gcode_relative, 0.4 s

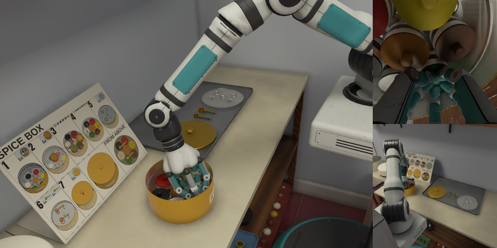R 396 420 60, -38 3 -92, -92 9 39, 11, tips 0 -9 144, 12 -3 146, 9 13 147, -8 12 147, -10 -2 146. Base. Camera 1 960 708, 51 -68 -53, -83 -55 -9

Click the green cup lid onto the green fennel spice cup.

G91 G1 X2.5 Y0.4 Z15.8 A0.0 B0.0 C0.0 S12.5
M100 (thumb) 0.0 -5.0 2.5
M100 (index) 9.3 -1.9 5.5
M100 (middle) 7.1 9.6 4.9
M100 (ring) -6.5 8.9 4.6
M100 (little) -9.9 -3.7 5.5
